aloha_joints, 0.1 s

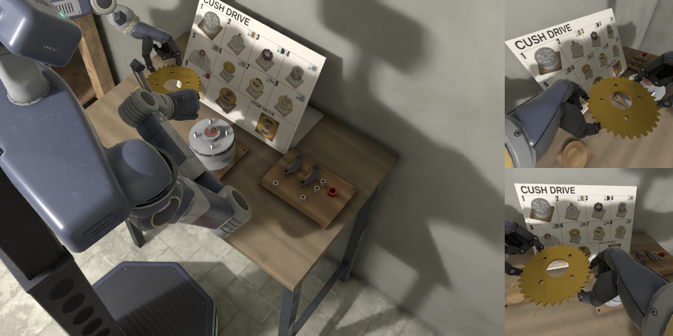R joints -3 34 -72 110 -10 -99 109, 386 112 156, 20 49 -85, 92 -39 0, 32, tips 15 14 124, 15 80 125, 7 43 74, -10 40 66, -21 39 60. L joints 82 75 -99 96 112 -51 -11, 442 244 155, -21 -48 -85, -92 38 1, 33, tips 15 -14 124, 15 -80 125, 6 -44 74, -10 -40 66, -22 -39 60. Torso joints 661. Base. Camera -115 -685 1226, 39 40 -83, 72 -69 0
[1.428, 1.310, -1.725, 1.679, 1.956, -0.892, -0.193, 0.34, 0.015, -0.014, 0.124, 0.015, -0.080, 0.125, 0.006, -0.044, 0.074, -0.010, -0.040, 0.066, -0.022, -0.039, 0.060, -0.055, 0.593, -1.263, 1.916, -0.180, -1.735, 1.905, 0.34, 0.015, 0.014, 0.124, 0.015, 0.080, 0.125, 0.007, 0.043, 0.074, -0.010, 0.040, 0.066, -0.021, 0.039, 0.060, 0.661, 0.000, 0.000, 0.000]

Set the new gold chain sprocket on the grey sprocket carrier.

[1.366, 1.331, -1.772, 1.778, 1.882, -0.776, -0.045, 0.18, 0.023, -0.018, 0.124, 0.017, -0.076, 0.125, 0.006, -0.044, 0.074, -0.010, -0.040, 0.066, -0.021, -0.039, 0.060, 0.156, 0.506, -1.364, 2.041, -0.221, -1.713, 1.820, 0.18, 0.023, 0.018, 0.124, 0.016, 0.076, 0.126, 0.007, 0.043, 0.074, -0.010, 0.040, 0.066, -0.021, 0.039, 0.060, 0.661, 0.000, 0.000, 0.000]
